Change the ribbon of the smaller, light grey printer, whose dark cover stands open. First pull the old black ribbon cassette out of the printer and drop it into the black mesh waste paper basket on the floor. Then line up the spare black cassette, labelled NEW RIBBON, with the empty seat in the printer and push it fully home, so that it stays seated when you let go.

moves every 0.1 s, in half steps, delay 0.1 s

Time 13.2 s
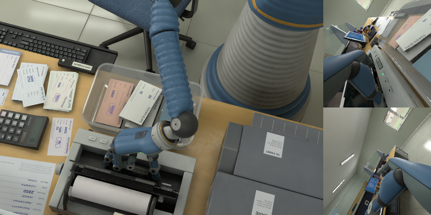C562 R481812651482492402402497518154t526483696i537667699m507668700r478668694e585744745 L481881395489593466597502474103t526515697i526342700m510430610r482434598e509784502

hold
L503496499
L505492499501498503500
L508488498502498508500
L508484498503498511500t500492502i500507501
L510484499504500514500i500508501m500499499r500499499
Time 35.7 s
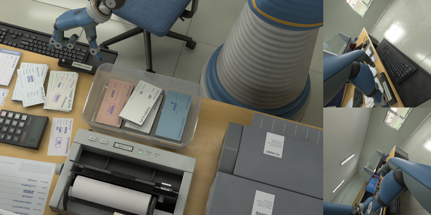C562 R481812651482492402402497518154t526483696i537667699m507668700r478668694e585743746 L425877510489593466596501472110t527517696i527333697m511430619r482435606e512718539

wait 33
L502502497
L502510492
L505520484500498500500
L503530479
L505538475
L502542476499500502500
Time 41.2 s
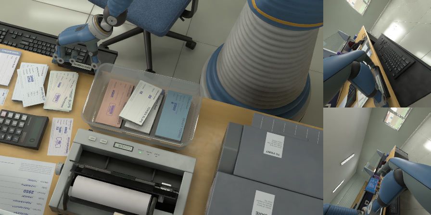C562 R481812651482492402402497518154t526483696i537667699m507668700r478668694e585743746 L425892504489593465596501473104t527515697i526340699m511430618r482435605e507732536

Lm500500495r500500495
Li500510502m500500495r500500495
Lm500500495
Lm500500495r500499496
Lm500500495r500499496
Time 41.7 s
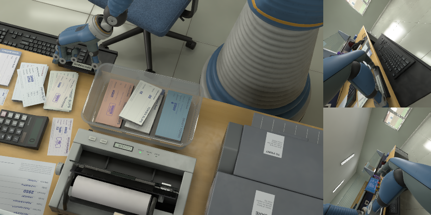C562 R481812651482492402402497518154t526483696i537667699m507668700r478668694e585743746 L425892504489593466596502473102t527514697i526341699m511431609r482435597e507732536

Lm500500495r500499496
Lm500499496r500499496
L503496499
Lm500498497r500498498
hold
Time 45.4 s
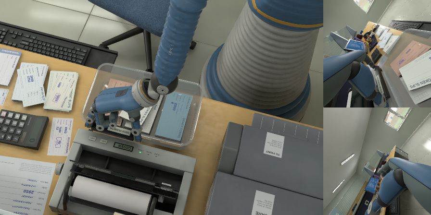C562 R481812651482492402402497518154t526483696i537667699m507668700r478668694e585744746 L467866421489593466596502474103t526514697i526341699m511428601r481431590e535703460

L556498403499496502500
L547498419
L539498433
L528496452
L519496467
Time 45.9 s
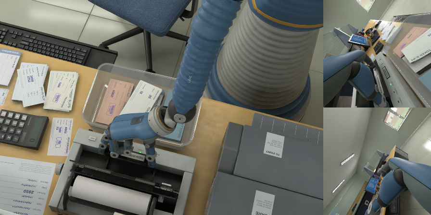C562 R481812651482492402402497518154t526483696i537667699m507668700r478668694e585744746 L479867400488593466597503475103t526514697i526341699m511428601r481431590e546706445

L512494484
hold
hold
L502496501498500499500
hold
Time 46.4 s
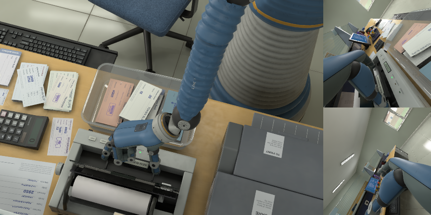C562 R481812651482492402402497518154t526483696i537667699m507668700r478668694e585744746 L481867395489593466597503475103t526514697i526341699m511428601r481431590e547707443

hold
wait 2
L502494504
L501492505
hold
hold
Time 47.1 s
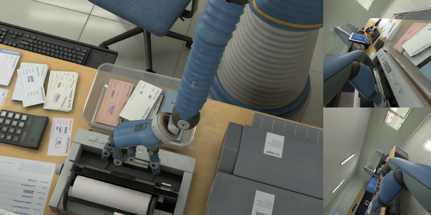C562 R481812651482492402402497518154t526483696i537667699m507668700r478668694e585744746 L481867395489593465597502475103t526514697i526341699m511428601r481431590e547707444

hold
hold
L502502501
L502508501
L501518503
L501524503
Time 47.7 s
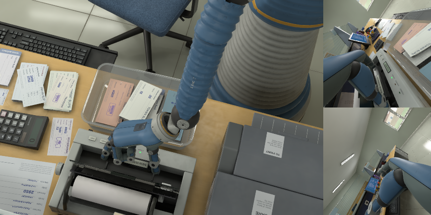C562 R481812651482492402402497518154t526483696i537667699m507668700r478668694e585744746 L481868395489593465597502475103t526514697i526341699m511428601r481431590e546707444

L502530501499500497500
L503532502
L503530502
L503526502
L503520502
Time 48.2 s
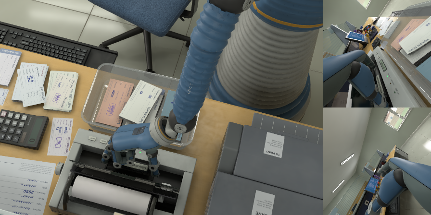C562 R481812651482492402402497518154t526483696i537667699m507668700r478668694e585744746 L481876395491593465597500475103t526514697i526341699m511428601r481431590e545713442

L503516502
L503510502
L501506503
hold
hold
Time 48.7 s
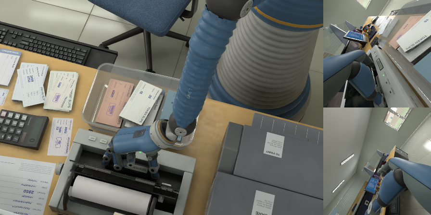C562 R481812651482492402402497518154t526483696i537667699m507668700r478668694e585744746 L481880396490593465597501475103t526514697i526341699m511428601r481431590e544717441

hold
Lt500495501i500505501
Lt499500500i500500501
Lt500501500i500498500
Lt500502500i500498500
Lt500504499i500497499
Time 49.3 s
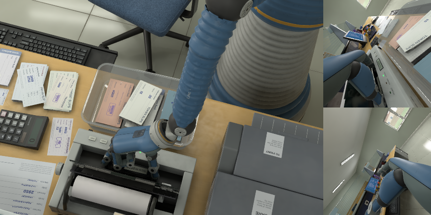C562 R481812651482492402402497518154t526483696i537667699m507668700r478668694e585744746 L480880396490593465597501475105t525516697i526341700m511428601r481431590e544717441

L504498500t501504499i501490497m500501505r500502504
Li501490497m500502511r501503509
Lt501500500m500503512r501504511
Li500499500m500501511r501502510
Lt500498500m500499507r500501507
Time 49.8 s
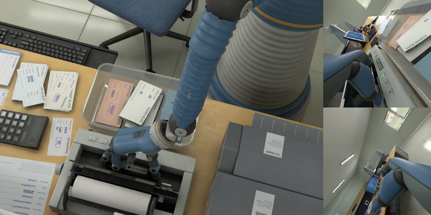C562 R481812651482492402402497518154t526483696i537667699m507668700r478668694e585744746 L481881395490593465597501475111t526519696i527332697m511431613r482435600e544718440

Lt500499500m500499505
Lm500499503r500500503
hold
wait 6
L503490502
L503484502
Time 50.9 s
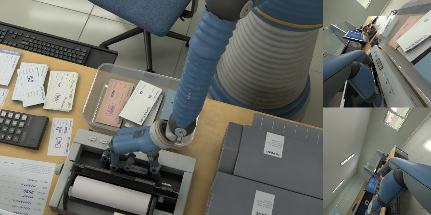C562 R481812651482492402402497518154t526483696i537667699m507668700r478668694e585744746 L481880396490593465597501475111t526518696i527333697m511430619r482435607e544718440

L506474501e508490498
L512470500t500488502i499512502e510484499
L524470498t500490503i499511503r500500499e511484497
L535476495t500488503i500512503m500500496r500500496e508488498
L549484492502500501500t500498501i500502501m500500501r499500500e510492494
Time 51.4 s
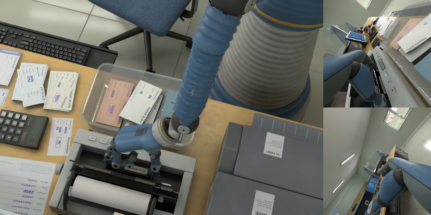C562 R481812651482492402402497518154t526483696i537667699m507668700r478668694e585744746 L483876395490593465597501475096t527509698i526343700m511430619r482435606e546714441

L559492490t500496500i500504500m500500499r500500499e512498491
L564498489t500495501i500506501m500500496r500499497
L559502490t500493501i500507501m500501495r500500495
L548508493500500500500t500503499i500497499m500500503r500500502
L538512494t500502499i500498499m500500504r500501503
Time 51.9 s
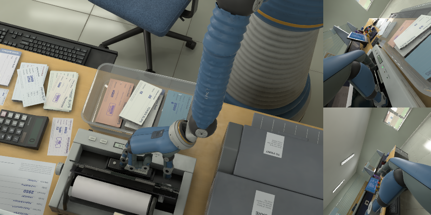C562 R481812651482492402402497518154t526483696i537667699m507668700r478668694e585744746 L495875393489593465597502475084t527501700i526351701m511430614r481435601e549711439

L524516498t500504499i500494499m500499505r500500505
L514516499t500499500i500501500m500500501r500500501
L506514501500498500500t500501499i500498499m500500501r500500501
L503510502r500500501
L503508502
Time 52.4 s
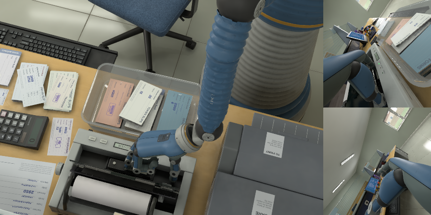C562 R481812651482492402402497518154t526483696i537667699m507668700r478668694e585744745 L499878392488593466597503475090t527504698i526346700m511430620r482435606e550714437

hold
Li502500501
hold
L504504500
Li503502501
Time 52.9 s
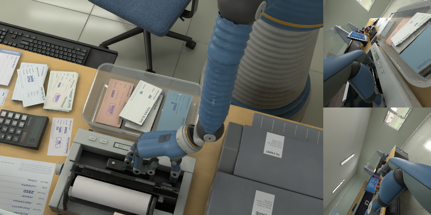C562 R481812651482492402402497518154t526483696i537667699m507668700r478668694e585744745 L499879392487593466597504475093t526505698i525344699m511430620r482435607e550716436

Lt500500501
L503502502i503503501
L503498502
L503490502i503504501
L503478502t501499500
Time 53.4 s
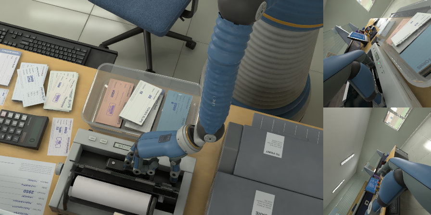C562 R481812651482492402402497518154t526483696i537667699m507668700r478668694e585744745 L499879392487593466597505475093t526506698i526344700m511430620r482435607e550716436

L502464504
L502448504i500501500
L501438505t500505500i498494500
L501426510t500513498i498486497e500446532
L502418517i499488497e503438539
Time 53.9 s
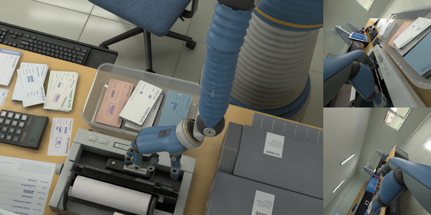C562 R481812651482492402402497518154t526483696i537667699m507668700r478668694e585744746 L499870393488593465597503475096t526508698i527342700m511430620r482435607e549709441

L503406527e504426549
L503398534e505420559
L502392540e508414565
L501392542e514416568
L502400540
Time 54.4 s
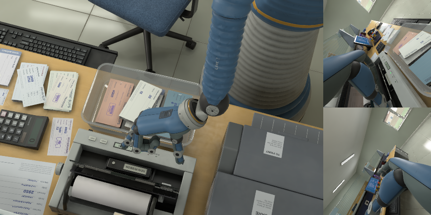C562 R481812651482492402402497518154t526483696i537667699m507668700r478668694e585744746 L499849399488593465597503475108t526517696i527336699m511430620r482435607e551691452

L501414533
L502436524
L502456517
hold
L502488504
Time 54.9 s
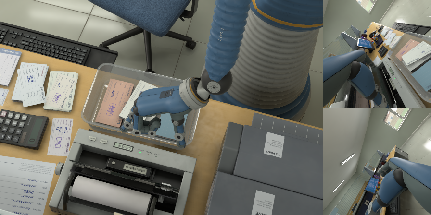C562 R481812651482492402402497518154t526483696i537667699m507668700r478668694e585744745 L499833405489593465597502475108t526517696i527336699m511430620r482435607e555676464

hold
hold
hold
hold
hold
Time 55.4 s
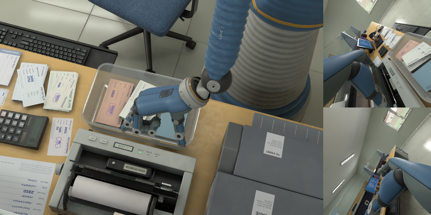C562 R481812651482492402402497518154t526483696i537667699m507668700r478668694e585744745 L499833405489593465597502475108t527517696i527336699m511430620r482435607e556676464

hold
hold
hold
hold
hold
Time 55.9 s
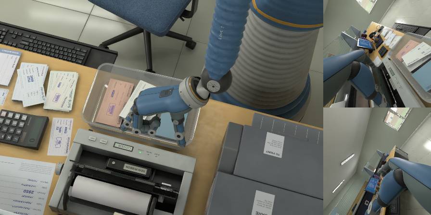C562 R481812651482492402402497518154t526483696i537667699m507668700r478668694e585744746 L499833405489593465597502475108t526517696i527336699m511430620r482435607e556676464

done
